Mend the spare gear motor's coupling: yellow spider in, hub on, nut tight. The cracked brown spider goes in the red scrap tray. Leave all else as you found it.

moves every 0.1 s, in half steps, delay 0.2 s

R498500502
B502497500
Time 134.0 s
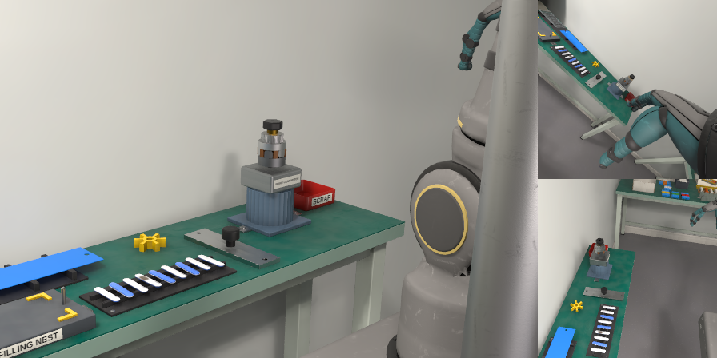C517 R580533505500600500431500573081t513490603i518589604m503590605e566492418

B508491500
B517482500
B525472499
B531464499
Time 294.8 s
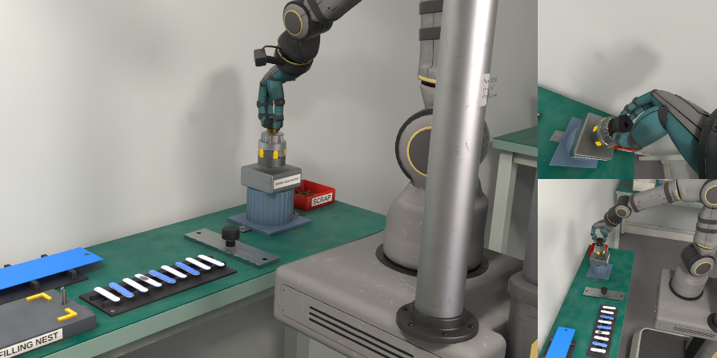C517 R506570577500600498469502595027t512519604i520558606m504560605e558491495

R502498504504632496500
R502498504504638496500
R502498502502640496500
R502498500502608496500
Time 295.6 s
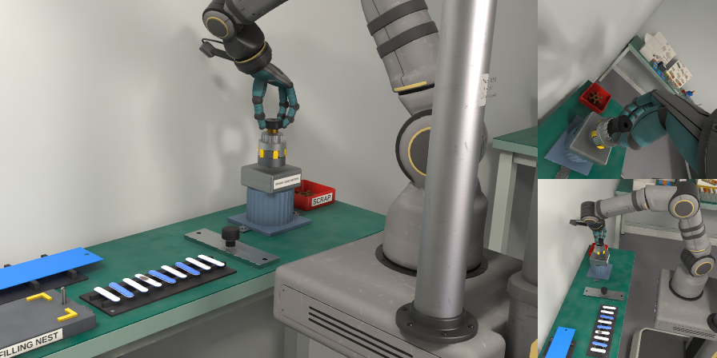C517 R506570578500600500581500558027t513519604i520558605m504559605e535498504

Rt502518495i499490497m501490497
Rt501508498i500495499m500496499
R500498500500494500500t500499500i500501500m499500500
R500500500500484500500m499501500
R500500500498458500500t500499500i499502500m500502500
R500500500498432500500t500498500i499502500m500502500
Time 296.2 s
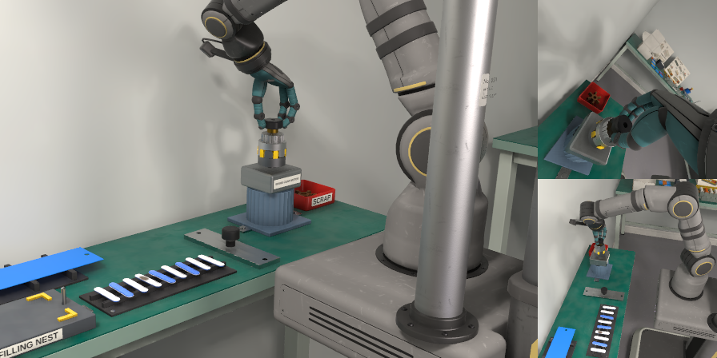C517 R506570578501600500583500556029t513517604i521558606m504559606e534499505

R500500502498400500500t500496500i500504500m500504500
R500500500500380500500t500496500i500505500m501505500
R500498498500370500500t500498500m501503500
R498500496498368502500
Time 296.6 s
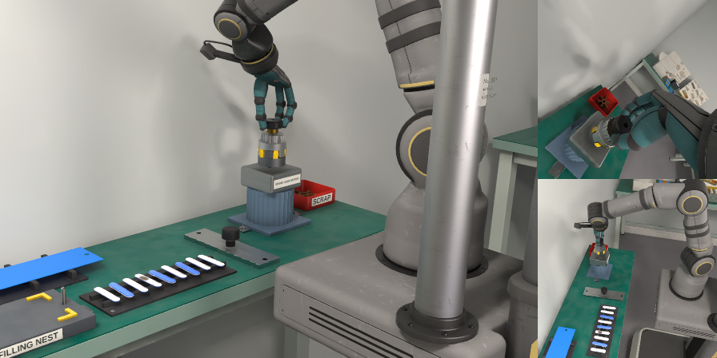C517 R506570578501600499559500581034t513515605i520561606m504562606e541495501

R500500498498382502500
R500498500500400502500
R502496502502414502500
R500498502502420502500
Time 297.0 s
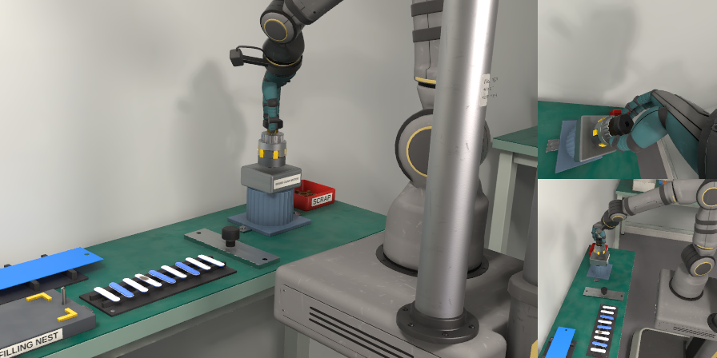C517 R506570577501600498496502600039t513513605i520565606m505565606e555492496

R502498504500422502500
R500498504500422500500
R500498504500420502500
R498498502500406502500
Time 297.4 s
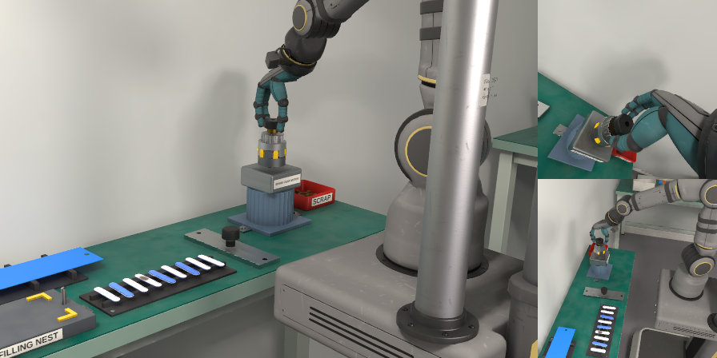C517 R506570577502600499442502582039t513513605i520565606m505565606e558491496

R498496502500386504500
R498496502500370504500e423528574
R498498502500360504500
R500500500498356504500
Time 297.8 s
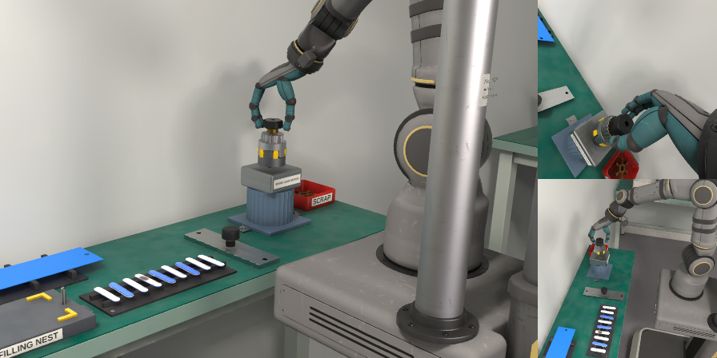C517 R506570577502600499409503541039t513513605i520565606m505565606e552493501

R502500500498356502500
R504502500496356500500
R504502500496358500500
R502502500496388500500
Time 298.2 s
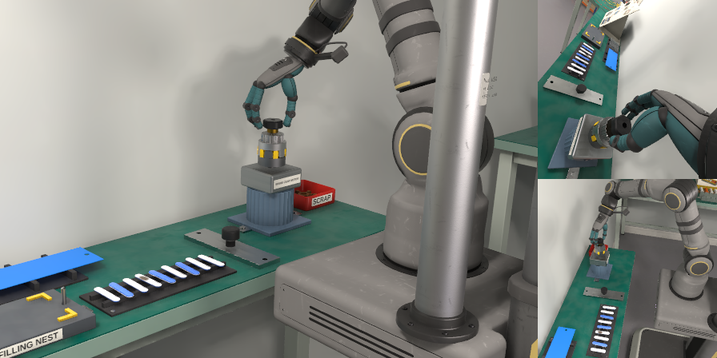C517 R506570577501600501404501471039t513513605i520565606m505565606e540500516

R502502500496432500500
hold
hold
hold
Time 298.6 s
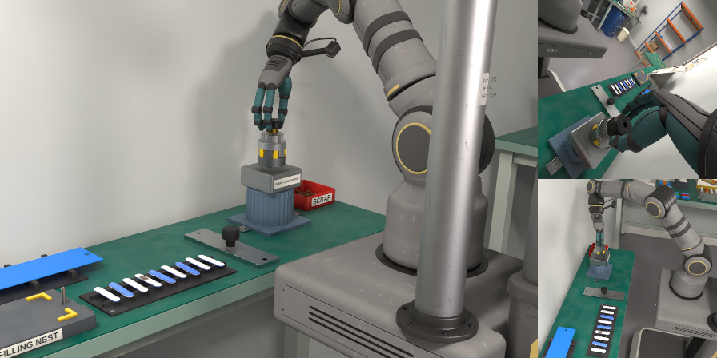C517 R506570577500600500453500412039t513513605i520565606m505565606e535510528

hold
Rt500504500i500496500m500496500
R500498500502502500500t500506500i500494500m500494500
Rm500494500
R500498500500504500500t500502500i500494500m500494500
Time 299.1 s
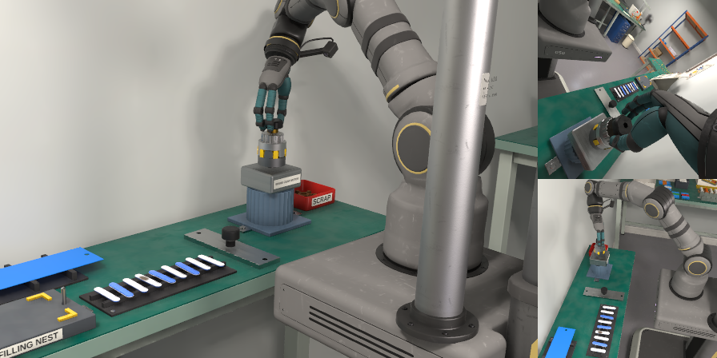C517 R506570577501600499456500410039t513513605i520565606m505565606e534511528

R500500500500508500500t500499500i500494500m501498500
R500500500500516500500i500496500m501499499
R500500500500540500500t500509499i500496499m500495498e504482480
R500500502500568500500t501518496i499494498m499492497
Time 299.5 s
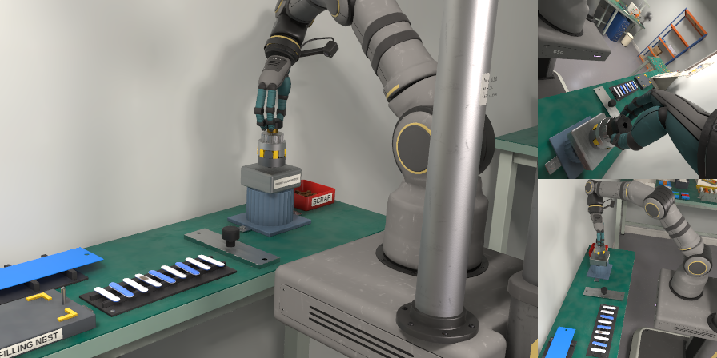C517 R506570577501600500454500411030t513516605i520558606m505559606e534510528

R500500502502598500500
R500498502502620500500t502517496i499493498m500492497
R498498500502634500500i499492498
R498498500500640500500m500491497
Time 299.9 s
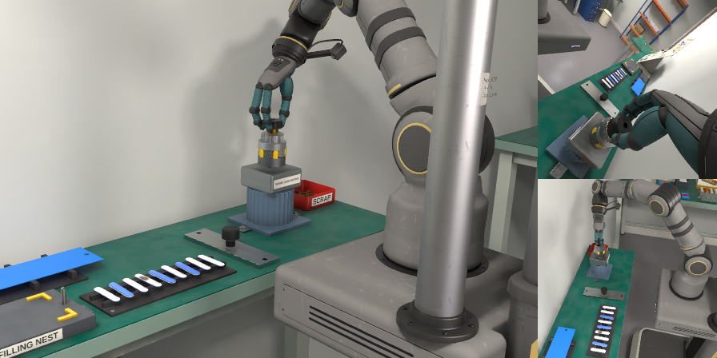C517 R506570577501600500427501431028t512517604i520558606m505558605e536506523

R500498500500642500500t502519495i498490497m500490497
R500498502500638500500t503521494i498490497m499489496
R500498502502624500500t503522494i498489497
R502498502502606500500
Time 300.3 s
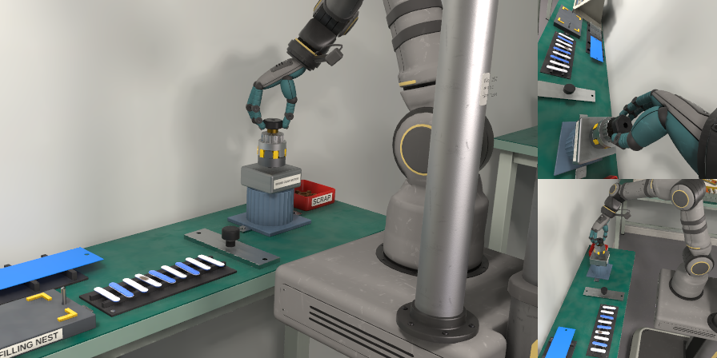C517 R506570577502600500400502505028t512517604i520557605m505558605e546495508

R502498502502592500500t504521494m500488496
R500498502502584500500
R500498500502580500500
R498498500502576500500
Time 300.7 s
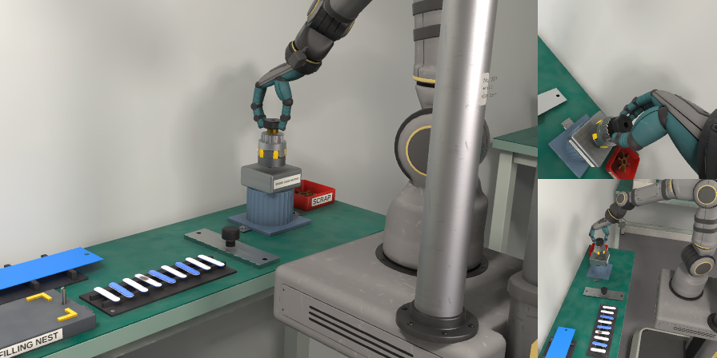C517 R506570577501600498425502566027t513519604i520558606m504559605e556492498

R498498502502578498500
R500498502502590498500
R500498502504604496500
R500498504504618496500
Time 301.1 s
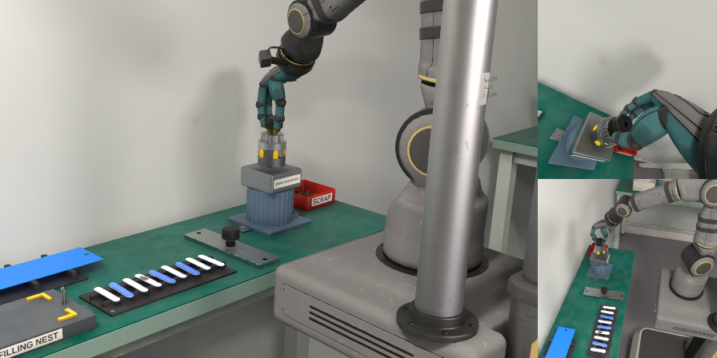C517 R506570578500600498463502593027t513519604i520558606m504559606e558491496

R500498504504630496500
R502498504504638496500
R502498502502642496500e387542538
R500498502502614496500
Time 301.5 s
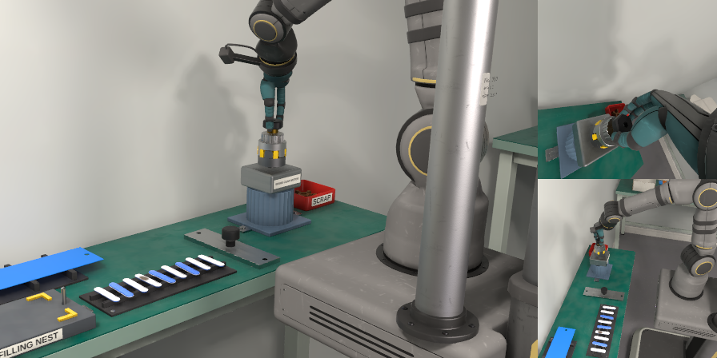C517 R506570578500600499517501599027t514519604i520558606m505559606e549492498

R500498500500568496500
R500498500500528498500
Rt501521494
hold
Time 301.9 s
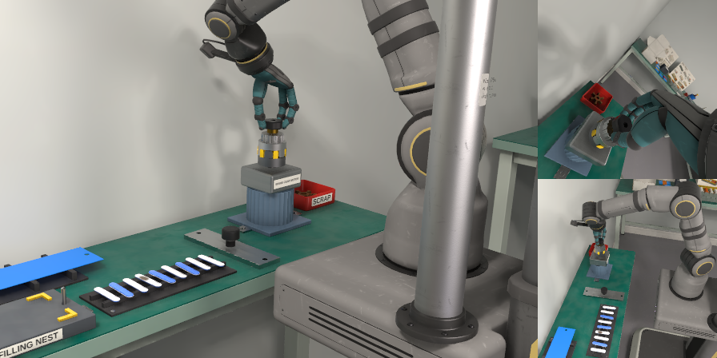C517 R506570578500600500581500559027t514518604i520558606m504558606e534498503

hold
Rt500515497i499492498m500492498
R500498502500498500500t500504499i500498499m500498499
R500498502500494500500t500499500i500501500m500501500
R500498500500484500500t500499500i500501500m500501500
